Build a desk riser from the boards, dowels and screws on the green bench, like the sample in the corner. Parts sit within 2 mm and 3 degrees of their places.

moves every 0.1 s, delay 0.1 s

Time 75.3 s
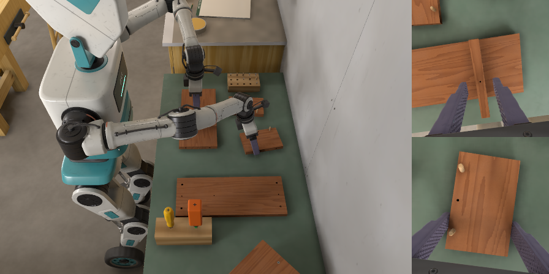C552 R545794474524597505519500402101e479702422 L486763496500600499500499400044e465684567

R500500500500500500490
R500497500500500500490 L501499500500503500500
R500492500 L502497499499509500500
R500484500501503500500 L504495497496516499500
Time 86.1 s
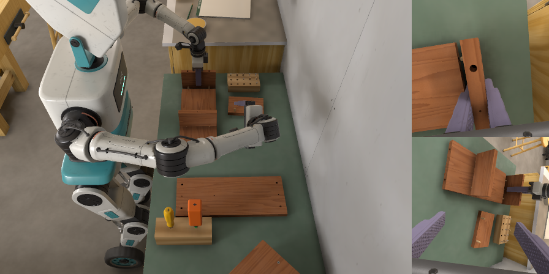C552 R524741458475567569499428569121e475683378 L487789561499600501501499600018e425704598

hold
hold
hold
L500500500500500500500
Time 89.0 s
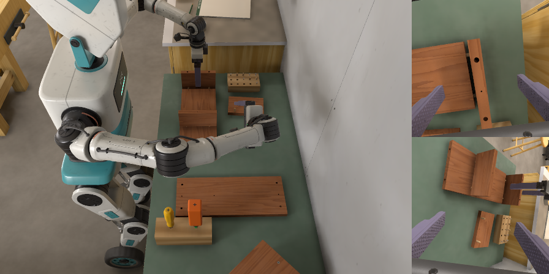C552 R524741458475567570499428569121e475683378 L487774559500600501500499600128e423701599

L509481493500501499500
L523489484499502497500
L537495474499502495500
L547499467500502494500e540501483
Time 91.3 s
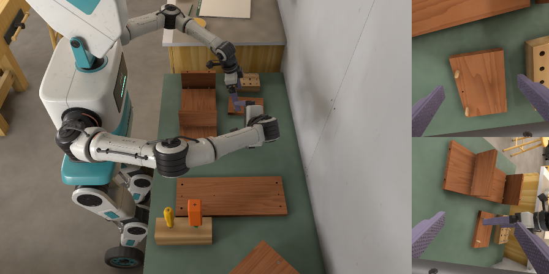C552 R524741458475567569499428569121e475683378 L532782527525597498509499600128e459709576

L500526501
L500529500
L500524500
L500514500
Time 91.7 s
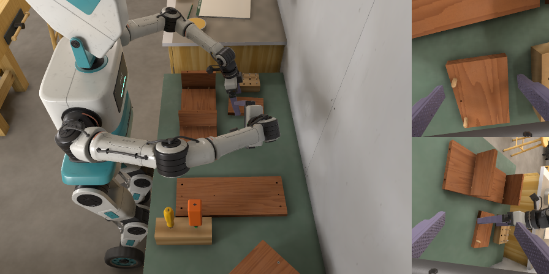C552 R524741458475567569499428569121e475683378 L532791527524597498508500600128e458713575

L500504500
hold
hold
R500500500500500500460 L500500500500500500460
R500500500500500500460 L500500500500500500460
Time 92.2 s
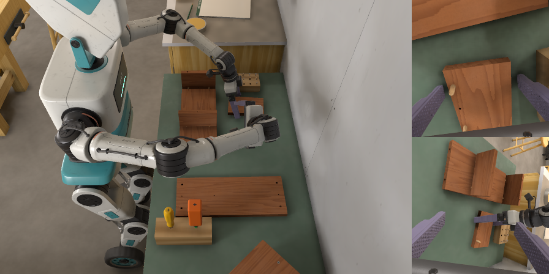C552 R524741458475567569499428569121e475683378 L532794527525597498508500600128e458714575

R500500500500500500460 L500500500500500500460
R500500500500500500460
R500500500500500500460 L500500500500500500460
R500500500500500500467 L500500500500500500460
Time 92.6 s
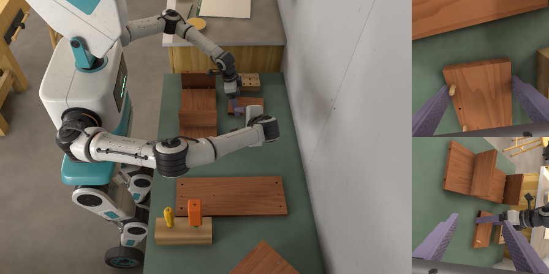C552 R524741458475567570499428569067e475683378 L532794527525597498508500600101e458714575

L500500500500500500490
L500500500500500500490
R499499499499501500500 L500499500500500500490
R495493493499505496500 L500493500
R490486487498508492500 L500486500500499500500
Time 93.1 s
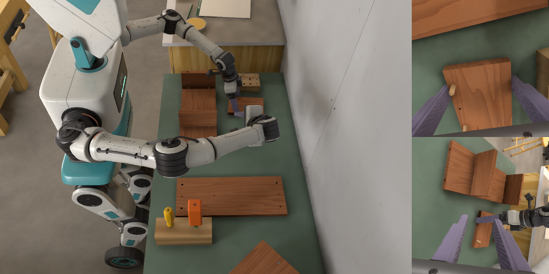C552 R524741458475568569499428570044e475683377 L532794527525597498508500600101e458714575

R485480482498511489500 L500476497497494501500
R485479482498511489500 L499468495494488502500
R489487489499507493500 L498465493491481505500
R495496496 L498466490489474507500
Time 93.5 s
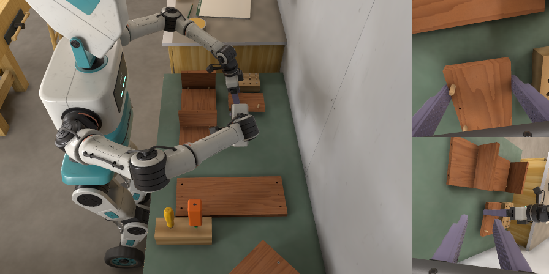C552 R519733451496572569499430572044e462672360 L532785526523597496499505600101e459711576

R499500500500500500500 L498467488487471508500
R500500500 L498466488486471508500
L497465488486471508500
L498465487487470509500
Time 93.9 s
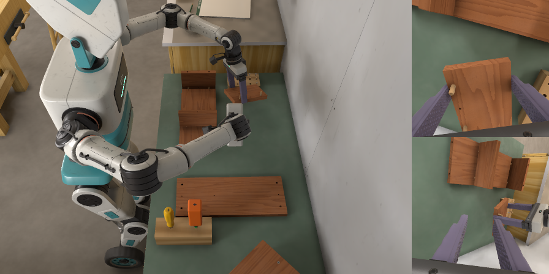C552 R518732450500572569500431572044e459671358 L531770521514598485456520588101e460707575

L498466487489470511500
L497466486490471513500
L497466486490471513500
L497467485490471513500
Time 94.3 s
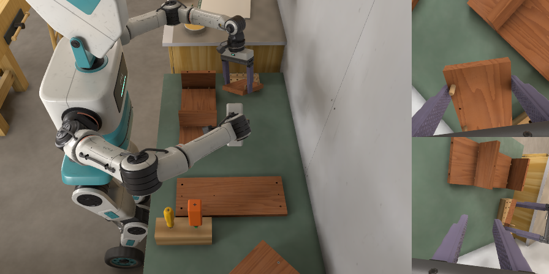C552 R518732450499572569500431572044e459671358 L529755515507596473419521554101e462703573

L497468483490471515500
L497468481491472516500
L497472478492472516500
L496476475492472517500
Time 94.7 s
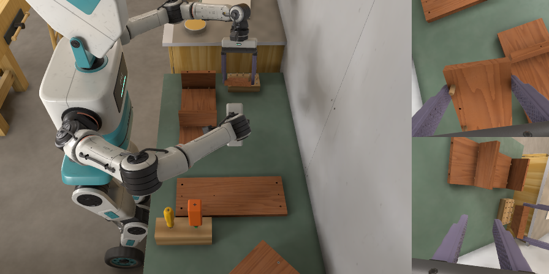C552 R518732450499572569500431572044e459671358 L528741508500592461401505511101e465699570

Re500500499 L495484470493473519500e508493489
L495491467494474520500
L495497465495474521500
L495503465495474521500
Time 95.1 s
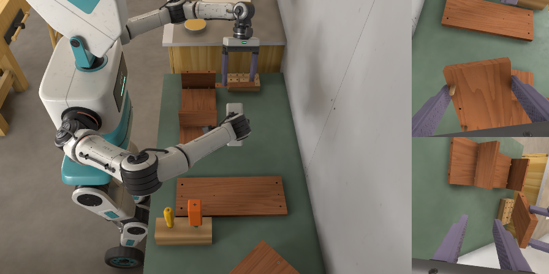C552 R518732450499572569500431572044e460671357 L526733495493586450408476471101e468696564

L495508466496475522500
L495512468496476523500
L495516470497476524500
L495519472497477525500
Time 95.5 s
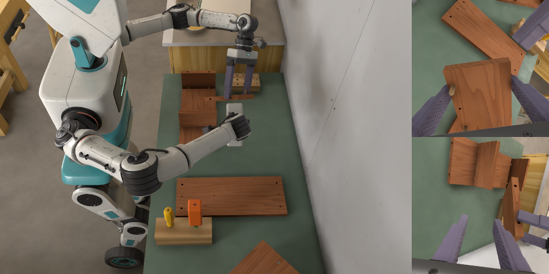C552 R518732450499572569500431572044e460671357 L524736480485579441439446443101e471699559

L496522474498478525500
L497522477499479524500
L497517482499484519500
L498511488499490513500
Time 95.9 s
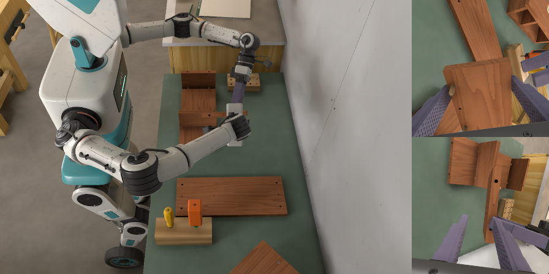C552 R518732450499572569500431572044e460671357 L522746468479571432485429431101e473706554

L499505495500495507500
hold
hold
hold
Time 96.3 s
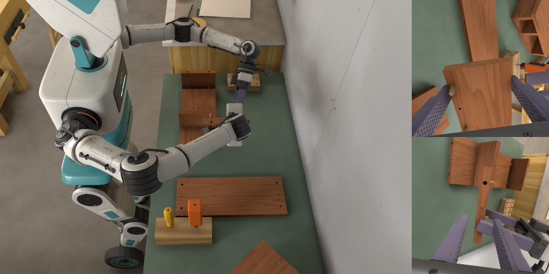C552 R518732450499572569500431572044e460671357 L521749465477567430501428430101e474709552

hold
R492502502500499500500
R484506506
R487514514e502499503
R494523522e511504511
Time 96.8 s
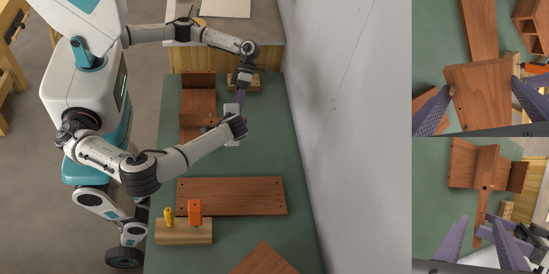C552 R514734451499572569499431572044e459671356 L521749465477567430501428430101e474709552

R498531529e517507518
R499533532
R499529528
R499522522
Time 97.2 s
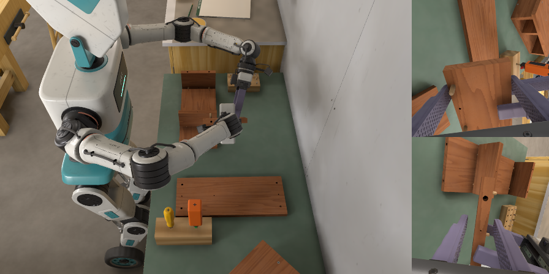C552 R513746463498572569499431572044e465673364 L521749465477568430501428430101e474709552

R500513513
R500506506
hold
hold
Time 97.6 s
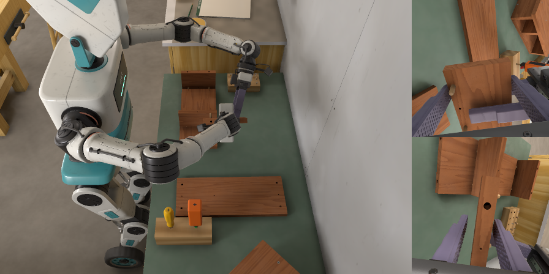C552 R513753470499572569499431572044e469676369 L521749465477568430501428430101e474709552

R500500500
hold
R500500500500500500460
R500500500500499500460
R500500500500499500460
hold
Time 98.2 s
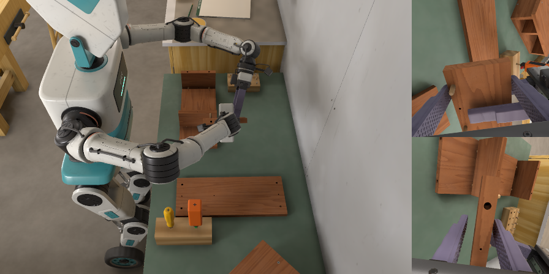C552 R513753470498572569498431572040e469676369 L521749465477567430501428430101e474709552

R499500500500500500470
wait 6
R500500500 L500500500500500500521
hold
hold
hold
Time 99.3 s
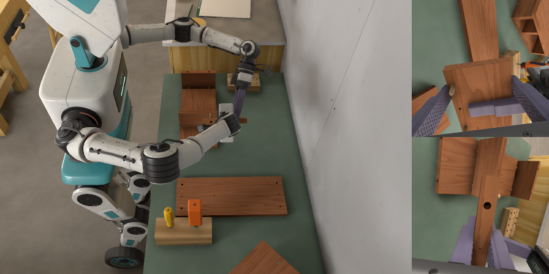C552 R512753470498572569498431572018e469676369 L521749465476568430501428430101e474709552

hold
hold
L501496504
L503490511
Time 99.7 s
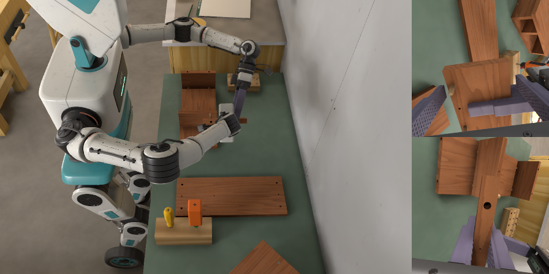C552 R512753470498572569498431572018e469676369 L521749465476568430501428430122e474708552

R500502497 L505486515
R500506493 L505486515
R500507492 L504488513
R500504495 L503490510
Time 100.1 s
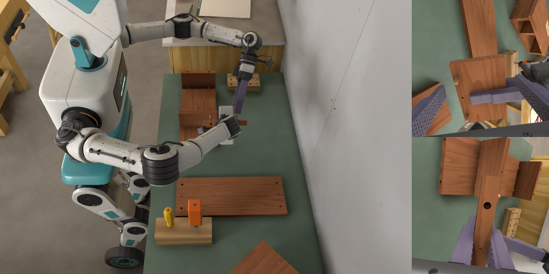C552 R512755468498572569498431572018e469677368 L523743471477567430501428430122e473706553

L502494506
R500499499
hold
hold
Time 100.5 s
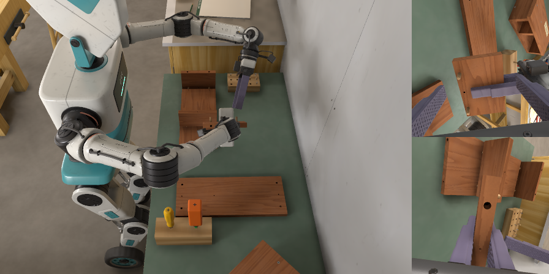C552 R512755467498572569498431572018e469678367 L524741473477568430501428430122e473704554

hold
hold
R489501497495501500500 L495500511503496503463
R475503494487501500500 L490501525507491506500
R461510490478500500500 L484501542511484510500
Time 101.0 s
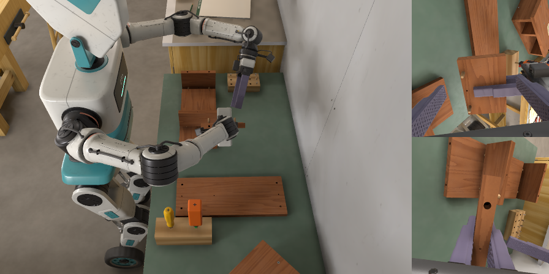C552 R509756466499576565499435576018e468676367 L523741476477569432506431428122e473704556

R453520485471500500500e493449542 L479501555514479513500
R459537483468500500500e501467554 L476502562516477514500
R469550484468501500500e512491564 L475502562516476514500
R479553488472501500500e518513559 L476503563516474514500
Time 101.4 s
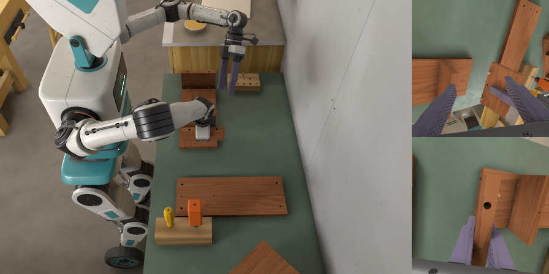C552 R491769459499596527499473596018e466656385 L513742501484580442542452423085e461700574

R488548493479501499500e519526545 L475502564516473513500
R493534498489501499500e515527523 L475501563515473511500
R497519501496500500500e510522505 L475501563514472510500
R500508501e505513496 L475502563514471509500
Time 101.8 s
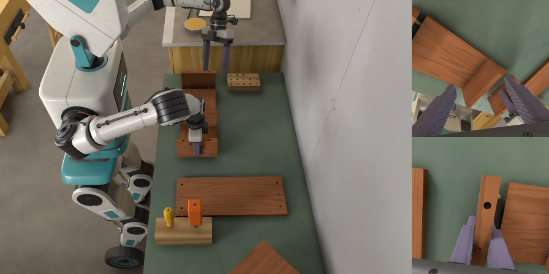C552 R486787457500600500500500600018e474665404 L503743529491589456578479441085e444695589

R500502500e502506494 L475502563514471508500
Re501502495 L475502563513471507500
L477505561512472505500
L482517549509477503500
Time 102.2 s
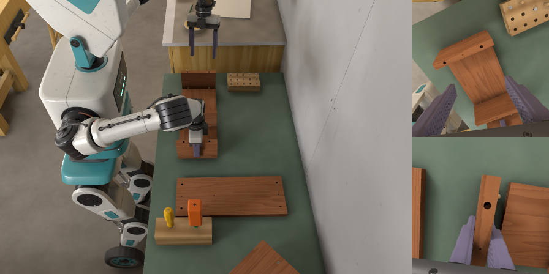C552 R487788457500600500500500600018e476669403 L492743557498596472598496479085e425694598

L487532533506484502500
L493548517504492502500
L498560506
L501565501
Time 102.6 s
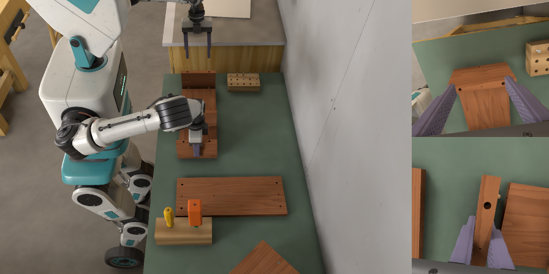C552 R486788457500600500500500600018e476670403 L487760569500598480600500500085e414697601

L501564500
L500556500
L500546500
L500531500
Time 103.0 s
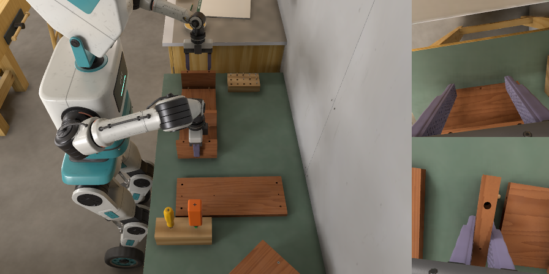C552 R487788457500600500500500600018e476669403 L487787569499598480600501499085e416701600

L500518500
L500508500
L500502500
hold
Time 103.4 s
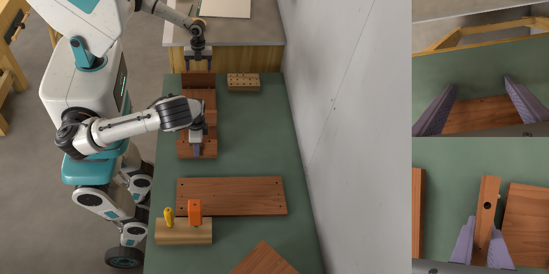C552 R486788457500600500500500600018e476669403 L487794569500598480600500499085e418702600

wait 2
R501502502500501500500 L501499497e503497500
R502504504e503508499 L502499494500499500500e504496499
R501504505e504511497 L502499493
R501503505e503508498 L500500494
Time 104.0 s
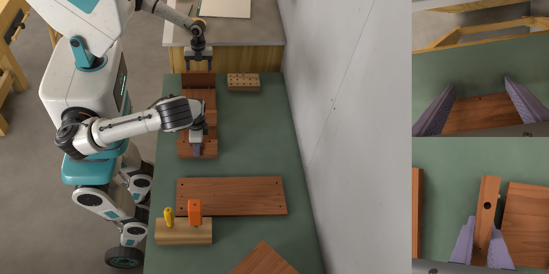C552 R487789458499600500500500600018e476671403 L487794568500598480600500500085e419701600

R501503506 L501500496
R501503505 L501501497
R501503505 L500500497
R500503505 L500500497
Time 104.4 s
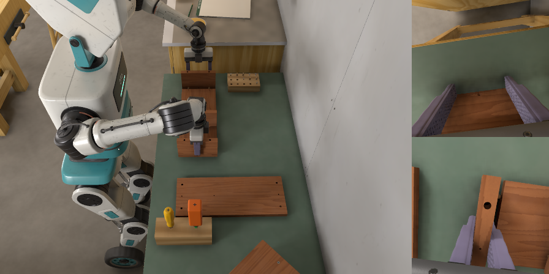C552 R487789460499600499500501600018e477674403 L487794566500598480600500500085e420701600

R500503506502500499500 L500500495
R500503508503500499500 L500500493499500500500
R500503511504501499500 L501500490498500500500
R500502513 L501500488
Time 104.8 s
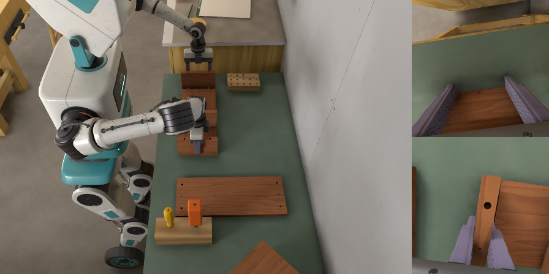C552 R487789461499600499500501600018e477674404 L487794565500598480600500500085e420701600

R500502513 L501500488497500500500
L500499489
hold
hold
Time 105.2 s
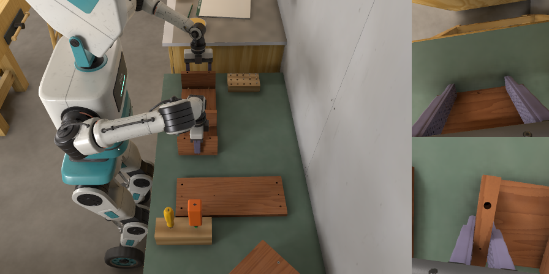C552 R487789462499600499500501600018e477674405 L487794564500598481600500500085e420702600

R500502516506500499500 L501500485
R500502520507500499500 L501500480496500500500
R500502525508501499500 L501499476494500500500
R500502528509501499500 L501499473
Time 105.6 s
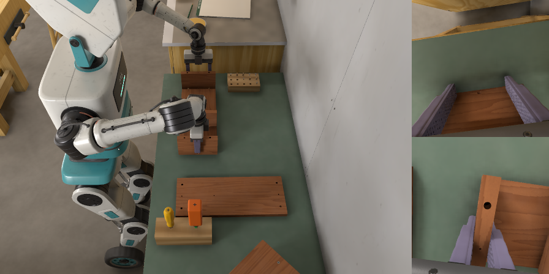C552 R487789462499600499500501600018e478675405 L487794563500598482600500501085e421702599

R500502527 L501499474
R500502525
R500502519507500499500 L501499481493500500500
R500502513505500499500 L500500487494500500500
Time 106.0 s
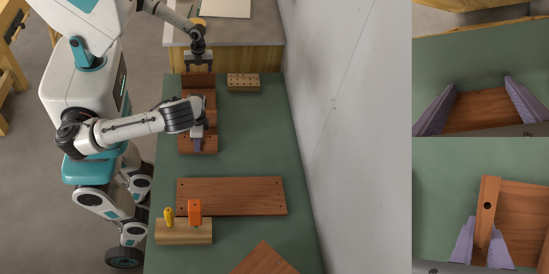C552 R487789463499600499500501600018e478675406 L487794563500599483600500500085e421702599

R500502509504501499500 L500500491496500500500
R500503505503501499500 L500500494
R500503504502501499500 L500500495
L500500495497500500500
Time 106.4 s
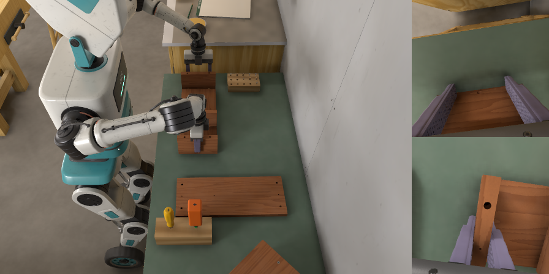C552 R487789463499600500500500600018e478675406 L487794563500598482600500500085e421702599

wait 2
R500503504502500499516 L500500495498500500460
L500500495498500500460
L500500495498500500460
hold
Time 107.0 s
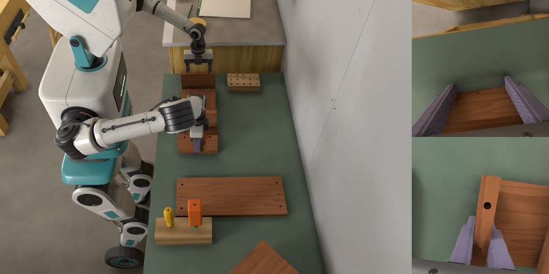C552 R487789464499600500500500600028e478675406 L487794562501598481600500500085e421702599

L500500497499500500460
R500499500 L500500498499500500476
hold
hold
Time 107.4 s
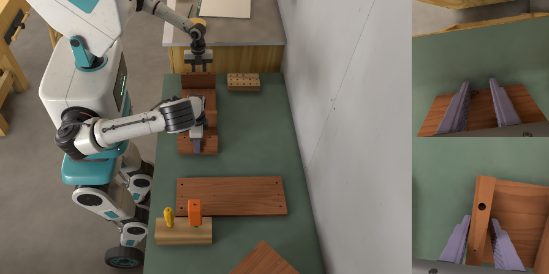C552 R487790464500600501500499600034e478675406 L487794562501598480600500501034e421702599

R501497499 L500498499
R500491497499501500500 L500495502500500500500
R500479497 L499487507501500500500
R500466498499500501500 L499474512
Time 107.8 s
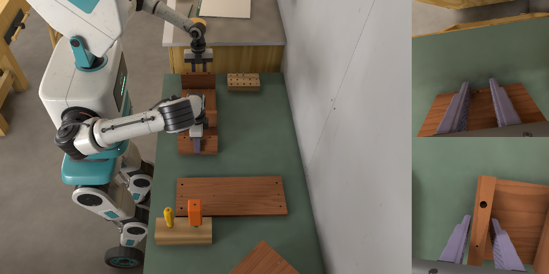C552 R487787463500600500501500600034e477673405 L487792563500598480600500500034e420702600

R500459498 L500460512501500500500
R500461499 L500450509
R501467501500501500500 L499447501500500500500
R504475502501504501500 L498451490498500500500
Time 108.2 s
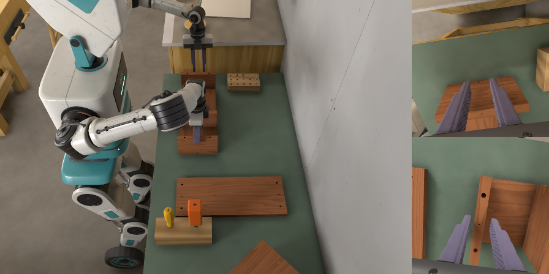C552 R487770463500600500501500600034e474665400 L487773567501598482600499501034e416699601

R512480505503510501500 L497463474497500501500
R523481510505518501500 L495479456496500501500
R530481515507524502500 L494492442494500501500
R534482518508528502500 L493498436493500501500
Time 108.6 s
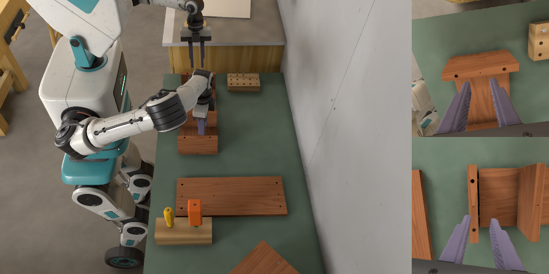C552 R494760466499600506521494598034e472662398 L486759553501597477600499501034e416697601

R536484521508530503500e500502502 L493500434493500500500e522497495
R536486524508531504500e503506513 L494500434493500500500
R531489528508531505500e504508518 L495499435492501500500
R523493534509530506500e504509519 L495500434492501500500
